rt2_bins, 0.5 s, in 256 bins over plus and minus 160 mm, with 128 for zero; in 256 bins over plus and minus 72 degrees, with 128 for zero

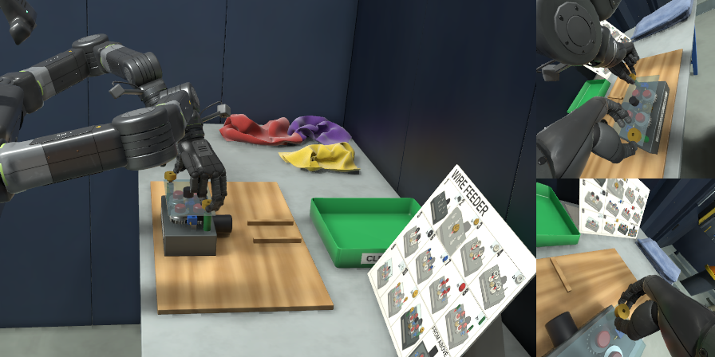R 514 -47 126, 0 -1 -100, 44 -90 1, 20, tips 16 27 124, 24 62 126, 6 61 125, -10 43 56, -22 42 51. L 443 115 151, 0 0 -100, -71 70 0, 33, tips 15 -23 125, 24 -71 126, 6 -71 125, -10 -40 66, -22 -39 59. Base. Camera 340 -1445 762, 19 91 -38, 98 -18 8

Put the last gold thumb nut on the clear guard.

0 128 129 127 129 128 140 190 125 111 132 129 138 131 129 137 131 128 128 128 128 128 128 129 129 109 128 128 128 167 128 128 128 128 128 128 128 128 128 128 128 128 128 128 128 128 128 128
